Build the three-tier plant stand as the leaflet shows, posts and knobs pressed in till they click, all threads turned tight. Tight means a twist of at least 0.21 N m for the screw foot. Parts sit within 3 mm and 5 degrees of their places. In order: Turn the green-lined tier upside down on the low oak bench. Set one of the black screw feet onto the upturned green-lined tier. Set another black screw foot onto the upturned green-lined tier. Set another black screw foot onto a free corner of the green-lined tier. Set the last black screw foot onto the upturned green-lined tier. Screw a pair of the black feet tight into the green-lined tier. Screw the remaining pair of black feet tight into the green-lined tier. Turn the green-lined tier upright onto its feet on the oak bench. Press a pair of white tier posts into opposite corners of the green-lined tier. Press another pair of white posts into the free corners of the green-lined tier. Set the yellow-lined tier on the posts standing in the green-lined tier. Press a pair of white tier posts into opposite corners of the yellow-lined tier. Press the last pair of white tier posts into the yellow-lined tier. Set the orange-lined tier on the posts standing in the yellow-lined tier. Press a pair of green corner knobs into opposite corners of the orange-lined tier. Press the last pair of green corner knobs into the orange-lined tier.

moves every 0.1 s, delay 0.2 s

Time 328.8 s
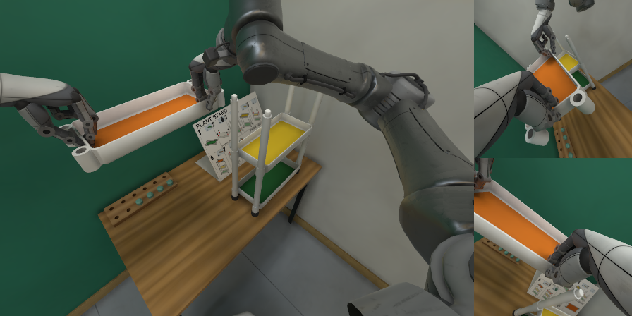C545 R483563362495600506428492569000t518545633i525558635m508559635r489546560e584554347 L425563327505600506431508428000t517457633i526444635m507444635r489453560e350537242 E485545

R546482521t504539477i495479489 L548482521t503459476
R547489523t504539477 L550490523t503459476
R548495524t504539477 L550495524501499500500t503459476
R547499524t504539477i494480490 L549499525t503459476e532498548
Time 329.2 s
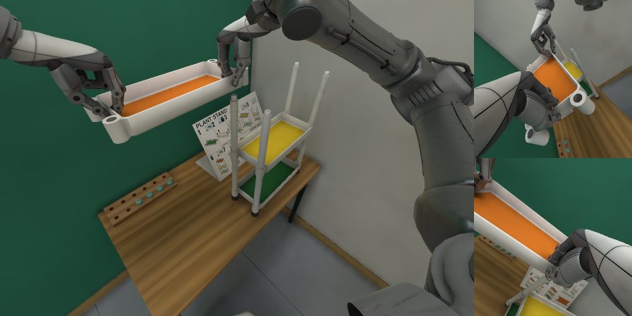C545 R502552371495600505428493569000t518545633i526558635m508559635r489546560e601548340 L444552336505600505432507427000t517457633i526444635m507444635r489453560e359534268 E485545

R547500524t504539477 L549501525t503459476e534499545
R547501524501499500500t504539477 L549502524t503459476e537499543
R546501524t504539477 L549502524t503459476
R546501524t504539477 L548501525t503459476
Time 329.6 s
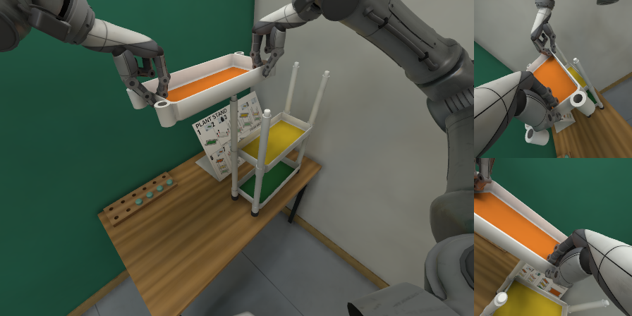C545 R521551381495600505428493569000t518545633i527558635m508559635r489546560e613549332 L463552346505600505432507427000t517457633i526444635m507444635r489453560e372533287 E485545

R546501525t504539477 L548502525t503459476
R546502525t504539477 L548502525t503459476
R545502524t504539477 L548502524501499499500t503459476
R545501524500499500500t504539477 L547502524t503459476
